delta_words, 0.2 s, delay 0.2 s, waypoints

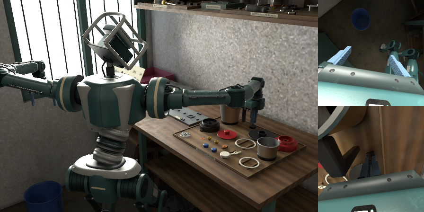R 481 722 1537, -1 100 0, 78 1 62, 6. L -644 619 1608, -1 100 -1, 100 0 -7, 110. Base. Camera 779, -1 38 93, 100 3 0

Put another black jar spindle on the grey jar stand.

R up 70 tipaway 0 close 6 L right 0 tipaway 0 B500500500
